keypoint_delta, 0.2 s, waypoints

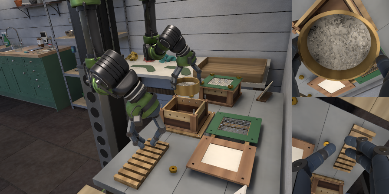R -34 365 508, 0 100 1, -100 0 6, 14, tips 0 -16 145, 12 15 146, -12 15 146. L 157 364 939, 1 100 0, 97 -1 24, 113, tips 0 64 146, 12 -66 147, -12 -66 147. Base. Camera 565, -4 40 91, 99 10 0

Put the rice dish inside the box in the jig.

R501500500495500500504500500t500500500i500500500m500500500 L485529497484502495511499506t500481503i500520503m500520503 B500500500
